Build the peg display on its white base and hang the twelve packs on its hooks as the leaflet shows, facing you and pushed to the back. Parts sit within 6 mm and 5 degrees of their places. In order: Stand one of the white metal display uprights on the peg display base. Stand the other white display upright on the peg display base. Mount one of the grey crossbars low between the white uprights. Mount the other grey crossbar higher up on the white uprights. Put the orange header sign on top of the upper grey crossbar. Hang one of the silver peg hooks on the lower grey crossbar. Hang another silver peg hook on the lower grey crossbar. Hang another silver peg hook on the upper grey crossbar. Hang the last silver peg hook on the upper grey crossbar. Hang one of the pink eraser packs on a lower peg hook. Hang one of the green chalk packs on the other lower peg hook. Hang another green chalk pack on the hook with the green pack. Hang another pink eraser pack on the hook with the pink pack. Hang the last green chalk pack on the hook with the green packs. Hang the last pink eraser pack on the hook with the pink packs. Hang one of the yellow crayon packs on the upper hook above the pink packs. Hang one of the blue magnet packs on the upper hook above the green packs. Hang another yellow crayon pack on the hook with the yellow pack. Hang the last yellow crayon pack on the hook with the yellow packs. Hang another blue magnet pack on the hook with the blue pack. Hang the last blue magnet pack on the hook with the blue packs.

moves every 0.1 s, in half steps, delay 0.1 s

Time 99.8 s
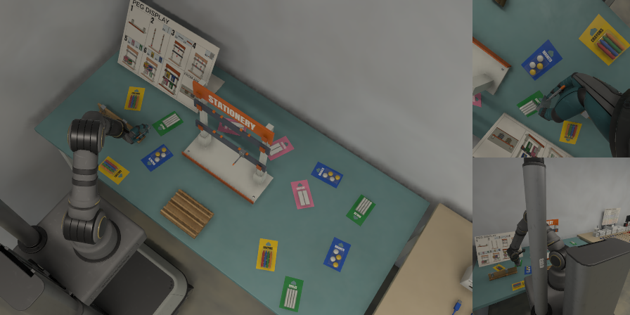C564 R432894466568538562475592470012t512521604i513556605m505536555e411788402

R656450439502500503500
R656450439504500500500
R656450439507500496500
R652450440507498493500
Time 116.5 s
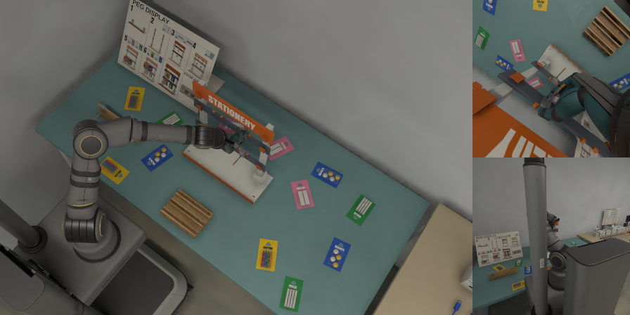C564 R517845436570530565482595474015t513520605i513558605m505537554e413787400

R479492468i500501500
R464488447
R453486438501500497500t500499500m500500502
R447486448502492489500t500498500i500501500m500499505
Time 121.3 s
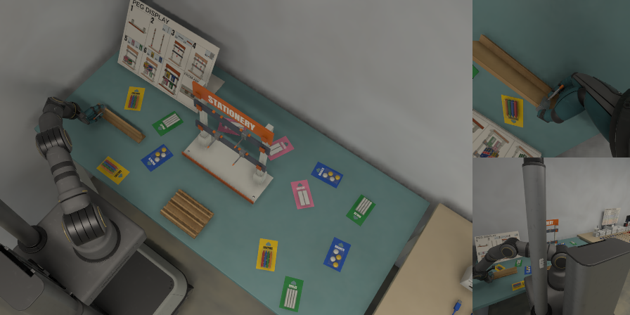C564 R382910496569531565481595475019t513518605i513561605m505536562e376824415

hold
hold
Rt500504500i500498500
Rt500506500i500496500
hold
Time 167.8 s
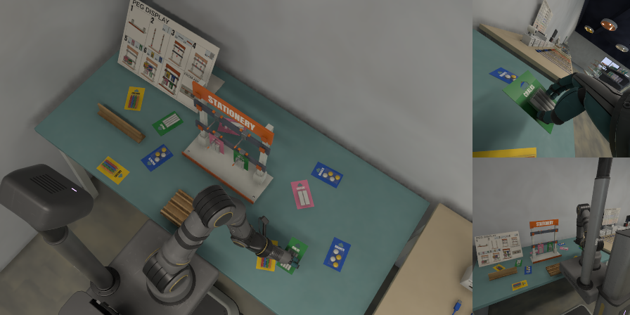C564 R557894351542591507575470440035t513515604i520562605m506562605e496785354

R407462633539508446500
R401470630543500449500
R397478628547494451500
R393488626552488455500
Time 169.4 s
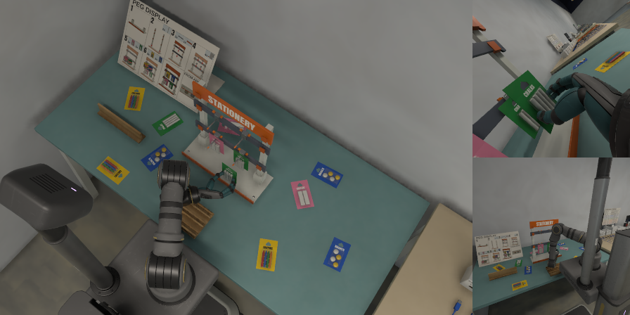C564 R506894421560500580580500440035t513515604i520562605m506562605e466820389

hold
hold
hold
R510502508502500499500
R516504518502500496500
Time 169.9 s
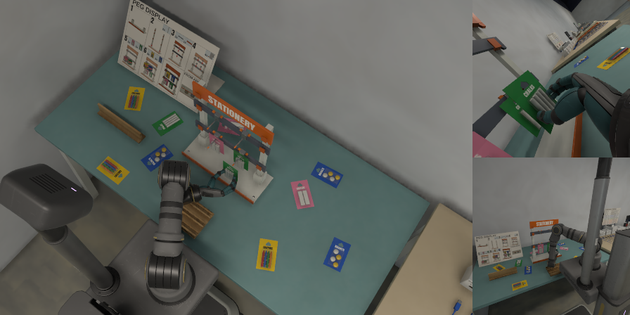C564 R507894422560500580580500440035t513515604i520562605m506562605e467821389

R523506525504502495500
R527506530
R527506530
R526506533500500500500
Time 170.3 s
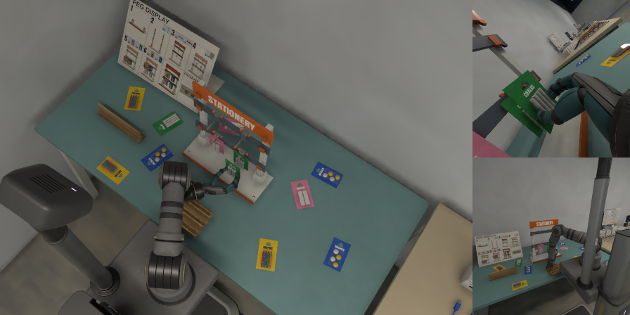C564 R509895425560497580580500440035t513515604i520562605m506562605e467823390

R523508528
R520510523
hold
hold
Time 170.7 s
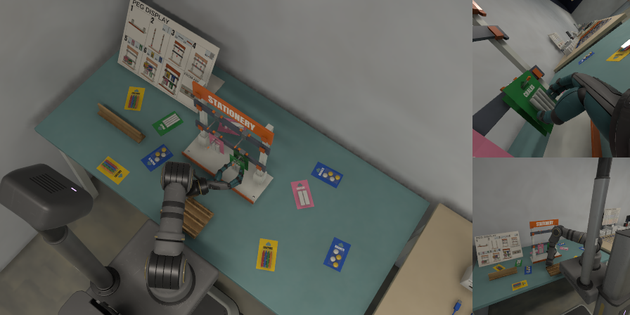C564 R513896430560497580580499440035t513515604i520562605m506562605e469825390

hold
hold
R502502499t500510499i500495499m499495499
Rt500503500i500498500m500498500
Rt500499500i500501500m500501500
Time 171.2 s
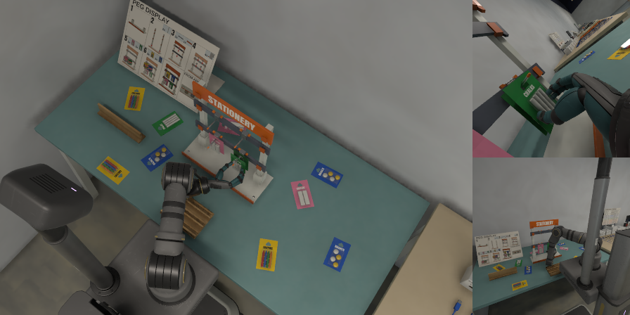C564 R514897431560497580580499440035t512515604i520562605m505562605e469826390

R499500498t500499500i500502500
R489496483t500499500i500502500m500502500
R480492465498500501500t500501500i499500500m500500499
R486490440493498507500t501497500i500503500m500503500
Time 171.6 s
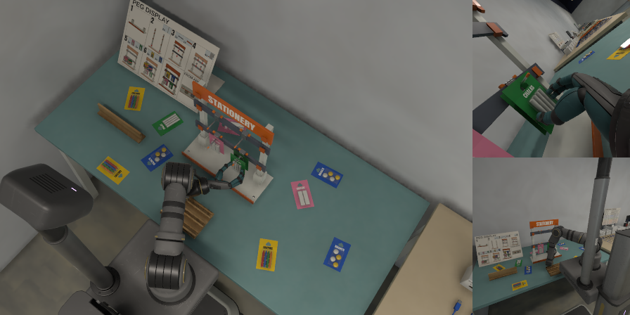C564 R513897430560497580580499440039t512513605i520565606m506564605e469826390

R507494422485496514500t501496500i500505500m500505500
R554502413473494524500t501496500
R600512412462492529500t500498500
R636518415451490531500
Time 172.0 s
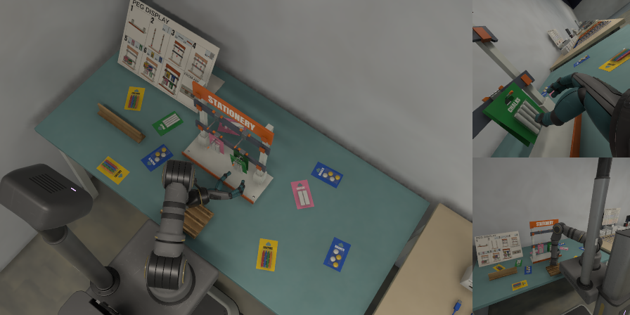C564 R513897420559506581581500441046t513510605i520568606m506568605e470820389

R651520417444488531500
R657518418438486530500
R659516422434482530500
R662516427427478530500
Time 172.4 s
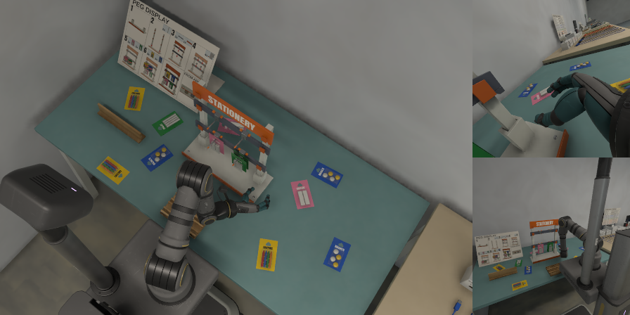C564 R538901406548542577585497448048t513509605i520569606m506569605e482809383

R662514434418472531500
R658514451412466533500
R650512468409460532500
R632508499410454529500
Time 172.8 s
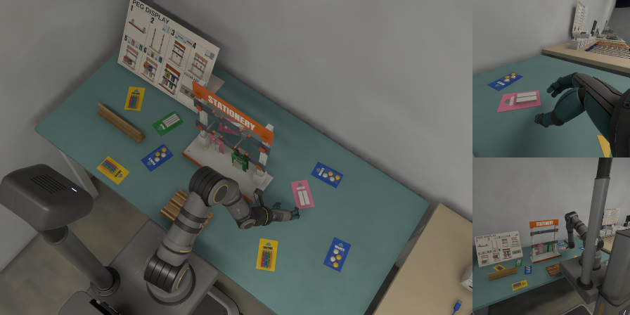C564 R563905396528578556593493464048t513509605i520569606m506569605e492801374

R607504526412450526500
R573500558420446520500
R542498580429446515500
R514500588444450510500
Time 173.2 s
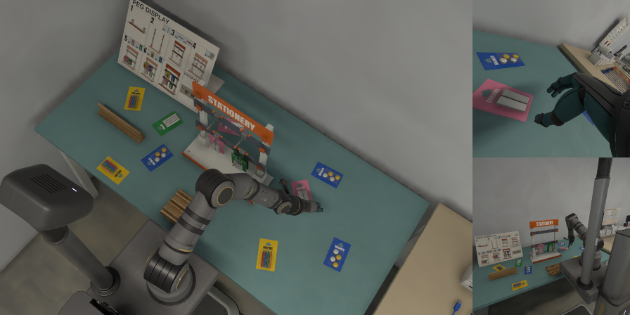C564 R579907399506598518600495494048t513509605i520569606m506569605e496806374

R496504586456458505500
R488508567471470502500
R490510547479482501500
R493508526
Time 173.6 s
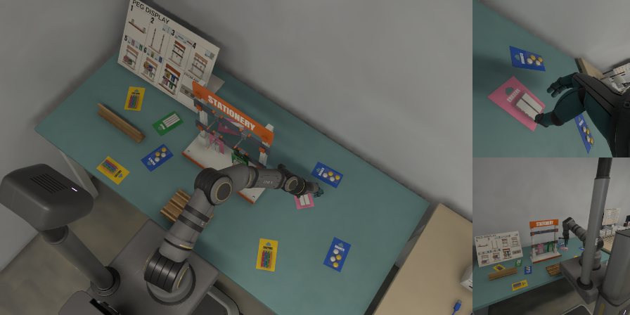C564 R579908411501600495599500517048t513509605i520569606m506569605e495814379

hold
hold
hold
hold
R499522498500498500500
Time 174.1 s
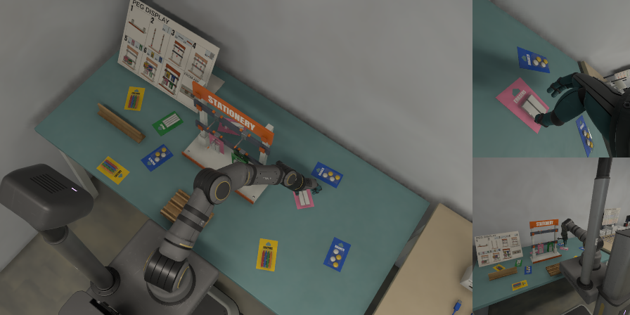C564 R578908413501600491598501519048t513509605i520569606m506569605e494817381

R499542498
R499556498
R500554500t500504500i500498500m500497500
R500538500t500506500i500496500m500495500
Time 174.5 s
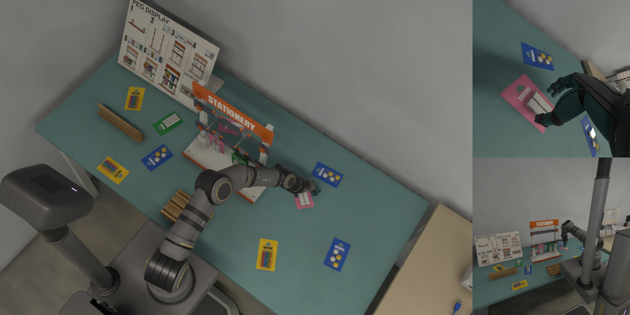C564 R578914413501600491598501520048t513509605i520569606m506569605e495820381

R500522500i500495500
Rt500505500i500495500m500495500
Rt500504500i500495500m500495500
Rt500499500i500497500m499500500
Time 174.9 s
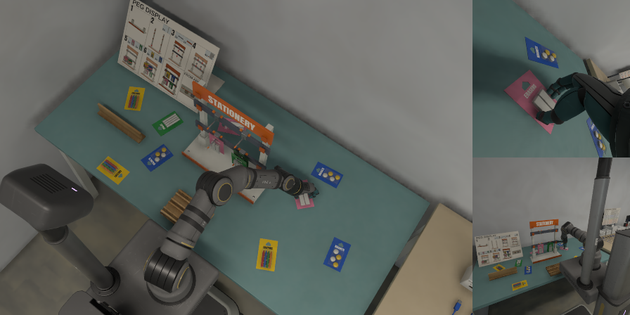C564 R578918413501600491598500520038t513514605i520564606m506564605e496824382

Rt500504499m500499499
Rt500510498i500496499m500497499
Rt501514498i499495499m500495499
R500492500t501512498m500495499
R502476499t501513498i499493499m500493499
R502460489509510499500t501512498
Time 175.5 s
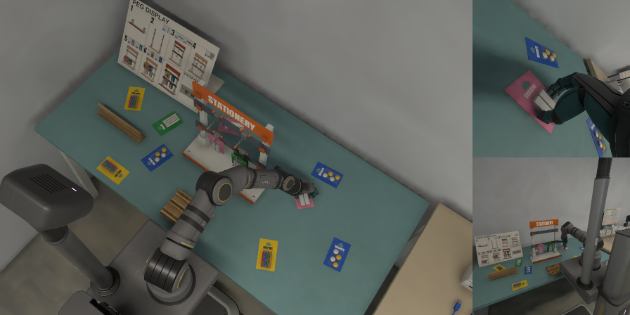C564 R578918413501600491598501520035t513516604i520564605m505564605e496824382

R503448467521526499500
R498442442533546496500
R490438414547562491500
R474436400555572486500
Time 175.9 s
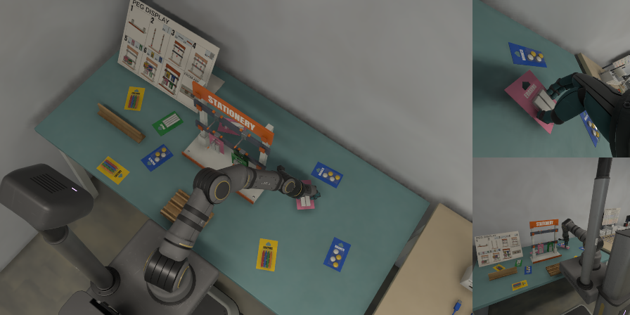C564 R578910409502600502600498505035t513515604i520563605m506563605e494817381

R456436395563574479500
R431440404565572472500
R406444416568568466500
R380452439570562460500
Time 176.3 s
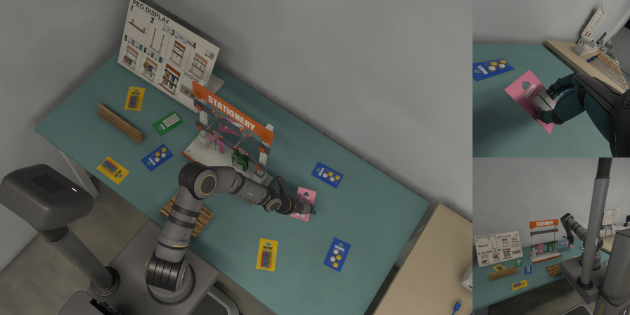C564 R571900394519593532593493465035t513515604i520563605m506563605e485805380

R358458463567552457500e349494516
R343468492562540456500e336514515
R336476515557528456500
R336484536550518459500
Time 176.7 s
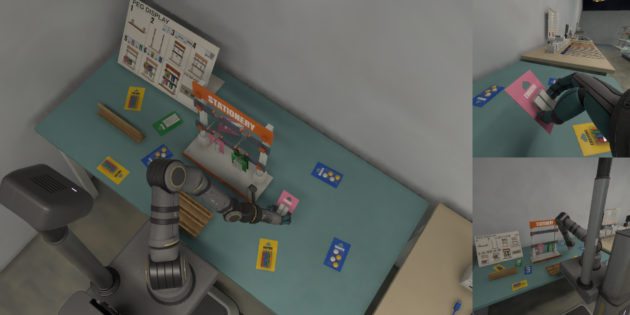C564 R550893390550569553578492438035t513515604i520563605m506563605e464801381

R339490553545510462500
R342498568541504467500
R344504579537498472500
R349510587534494476500
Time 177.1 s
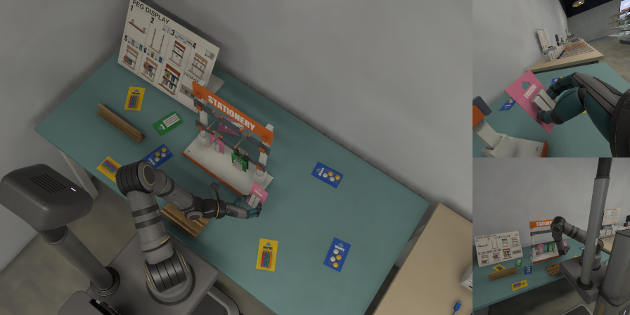C564 R528890397564545563572493431035t513515604i520563605m506563605e443805380

R355512596531490478500e435546487
R362514600530488481500e441554490
R368516606529486482500
R379516608528484484500
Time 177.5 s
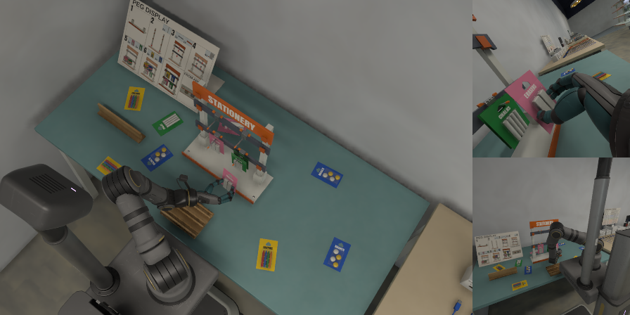C564 R502891413565522572575496434035t513515604i520563605m506563605e432811378

R395518607526484485500
R421518598525486487500
R448516586521490489500
R477512567516492492500
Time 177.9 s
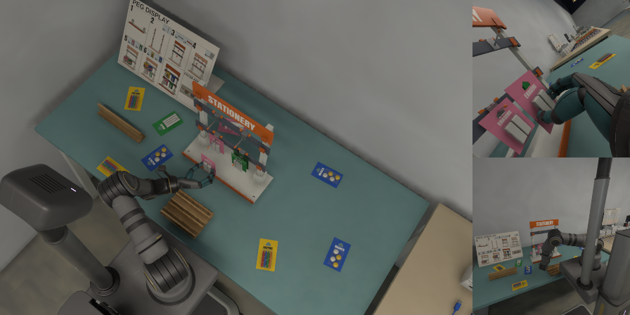C564 R486893430561506579579499439035t513515604i520563605m506563605e427821378

R498508549
R511504531
R511502517
hold
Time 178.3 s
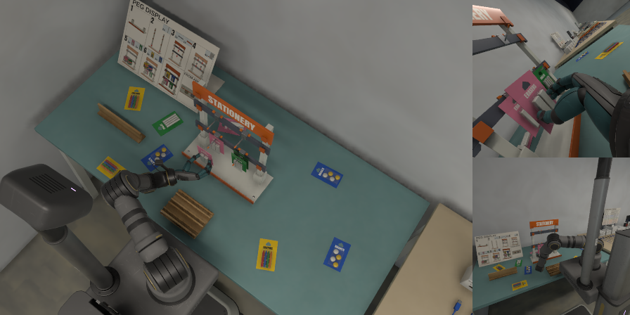C564 R484895438559500581581500441035t513515604i520563605m506563605e428829380

hold
hold
R508498509498500501500
R515498519
R522500526498502501500
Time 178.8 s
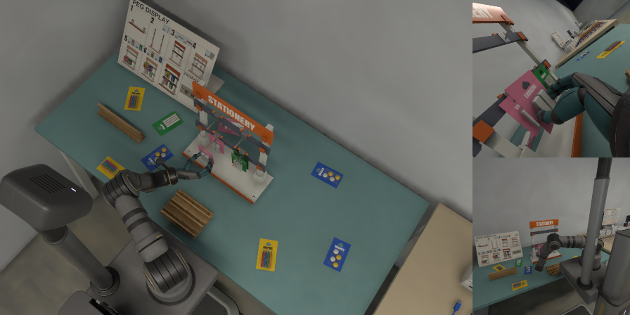C564 R485895439559500581581500441035t513515604i520563605m506563605e428829380

R525502532
R528504532
R526506533
R523508528
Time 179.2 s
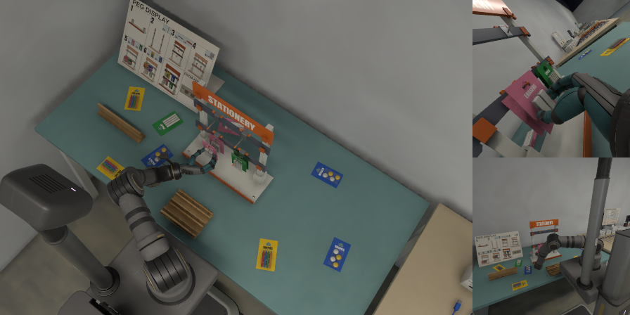C564 R489895444560501580580499440035t513515604i520563605m506563605e431831382

R518510521
R513508513
hold
hold
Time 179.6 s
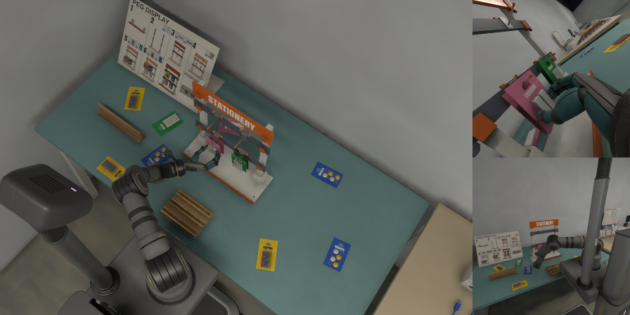C564 R491897448560501580580499440035t513515604i520563605m506563605e434834384

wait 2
R502500499t500506499i500497499m500497499
R502502499t500499500i500499500m500499500
Ri500501500m500501500
R501500497t500499500i500502500m500502500
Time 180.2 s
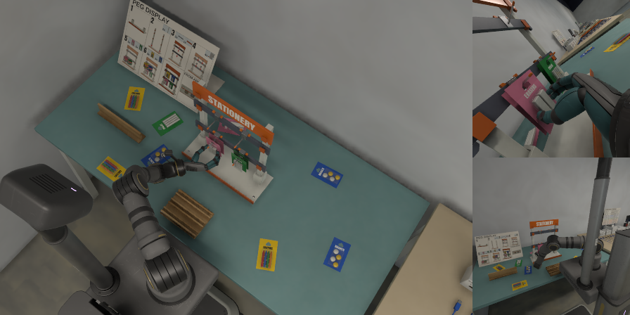C564 R491897448559501580580499441036t513514604i520563605m506563605e434834384

R490496485t500499500i500503500m500503500e482494490
R478492469t500498500i500503500m500503500e474484486
R464480452t500497500i500503500m500503500
R459468443
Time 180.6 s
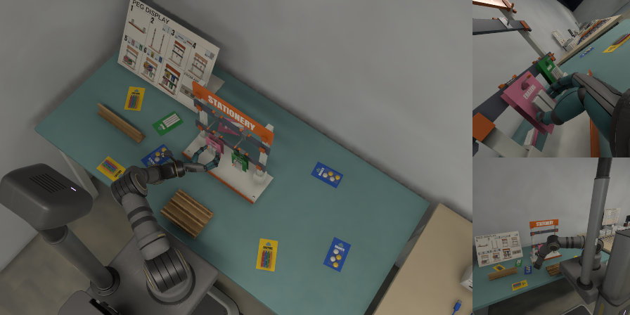C564 R490897446559501580580499441041t513513604i520566605m506566605e432833383

R464456447
R471454459
R484464475
hold
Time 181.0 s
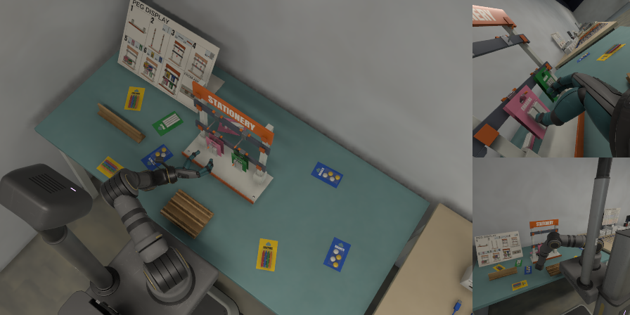C564 R484891438559501581581499441045t513510604i520568605m506568605e427825379

hold
hold
hold
hold
hold
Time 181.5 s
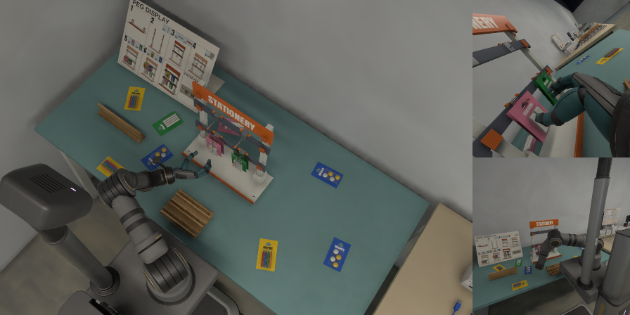C564 R483889436559501580580499441045t513510604i520568605m506568605e427823378

R503500501
hold
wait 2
R503498501 B501504500
B502513500
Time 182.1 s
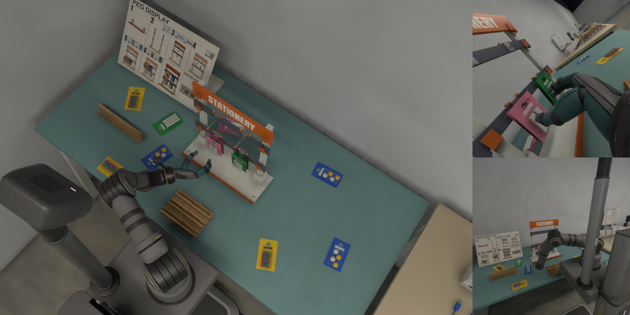C564 R483889436559501580580499441045t513510604i520568605m506568605e427823378

B503525500
B505538500
B506549499
B508558499
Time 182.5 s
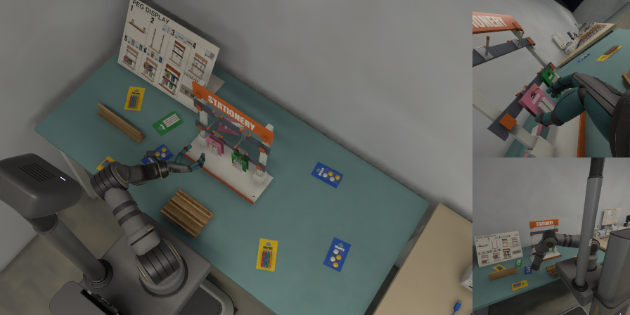C564 R475888444559501580580500441045t513510604i520568605m506568605e421823384

B508564499
B509568499
B509571499
R502500499 B510571499
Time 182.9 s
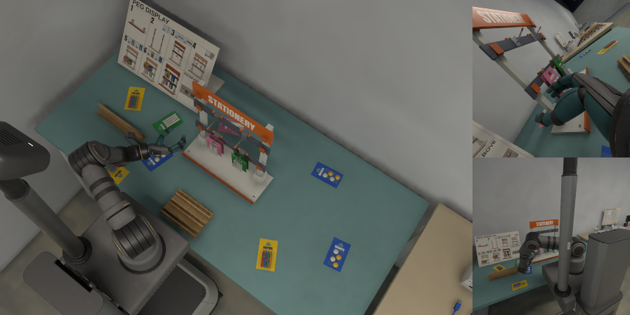C564 R457889462560501580580499440045t513510604i520568605m506568605e403823401

B509568499
B508562499
B507555500
B506547500
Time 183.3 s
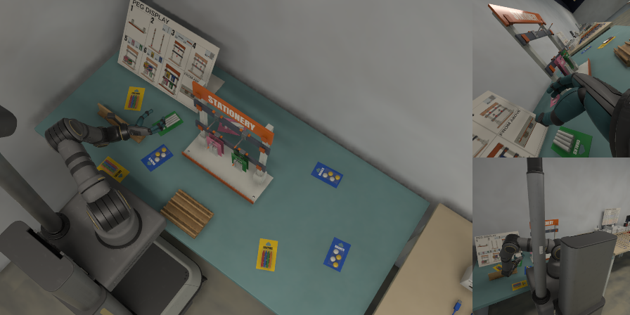C564 R438889481560501580580499440045t513510604i520568605m506568605e383823421

B505536500
B503524499
hold
hold
